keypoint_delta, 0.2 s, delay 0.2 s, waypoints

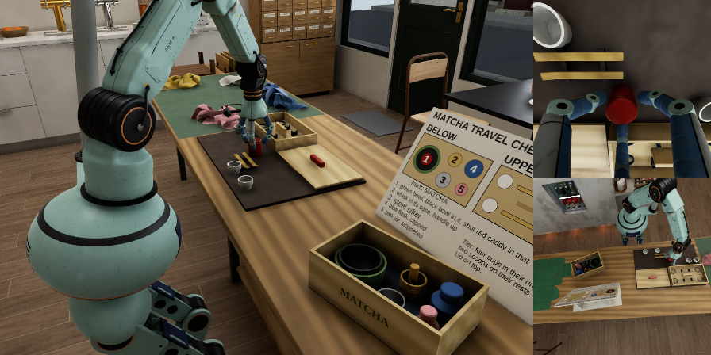R -52 524 1245, 0 100 0, 14 0 99, 52, tips 0 -34 147, 29 17 147, -29 17 147. Base. Camera 583, -1 47 88, 100 2 0

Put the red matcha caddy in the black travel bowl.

R500501500501499510498499492t500506500i496498500m504498500 B500500500
